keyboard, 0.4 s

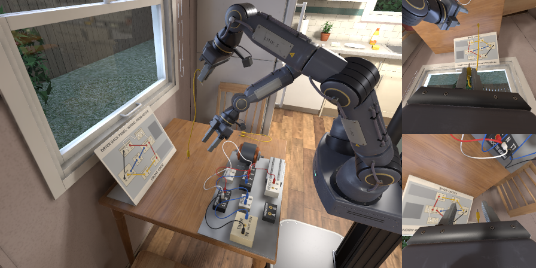R 39 594 803, -57 80 -20, 33 0 -94, 60. L 13 278 755, -43 85 31, -59 0 -81, 11. Base. Camera 837, 1 56 83, 100 -2 0

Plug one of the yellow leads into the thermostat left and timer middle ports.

L> x11
